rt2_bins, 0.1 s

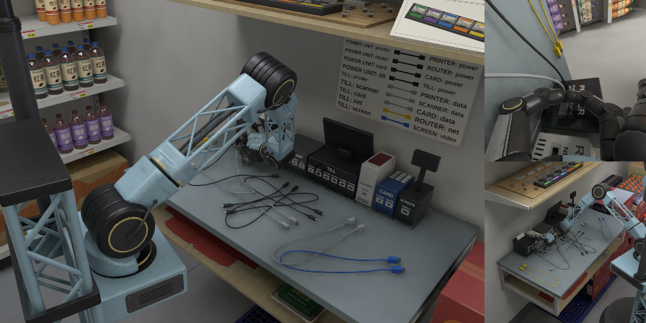R 716 499 62, 5 96 -26, 30 24 93, 0, tips 0 -14 158, 30 125 156, 0 8 160, -30 122 159. Base. Camera -126 -818 851, 47 73 -49, 85 -53 2

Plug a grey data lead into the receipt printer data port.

0 130 128 129 131 131 120 255 128 128 128 128 128 128 128 128 128 128 128 128 128 128 128
